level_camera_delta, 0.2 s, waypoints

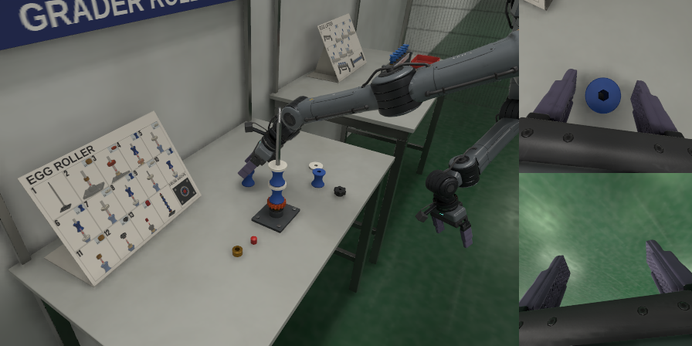R 625 810 881, 40 91 -7, -38 24 89, 94. L -41 645 1027, -60 79 16, 26 0 97, 68. Base. Camera 1450, 0 55 84, 100 0 0

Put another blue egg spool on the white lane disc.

R500500500 L500508500500500500500
